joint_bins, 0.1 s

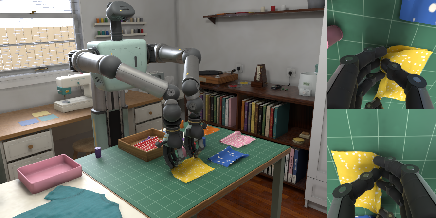R joints 93 5 -124 55 -62 22 -44, 650 -89 50, -1 3 -100, -99 -15 1, 0, tips 0 -10 143, 23 -3 145, 0 3 147, -23 -4 145. L joints 92 3 -121 59 -62 18 -21, 635 43 49, 1 -4 -100, 99 16 1, 0, tips 0 8 145, 23 -1 145, 0 -9 148, -23 1 145. Torso joints 754. Base. Camera 1569 -821 624, -77 58 -27, 60 80 -4

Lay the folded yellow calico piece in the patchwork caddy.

128 128 128 128 128 128 128 0 128 124 129 128 134 129 128 133 129 128 134 129 128 128 128 128 128 128 128 0 128 128 128 128 128 128 128 128 128 128 128 128 128 128 128 128
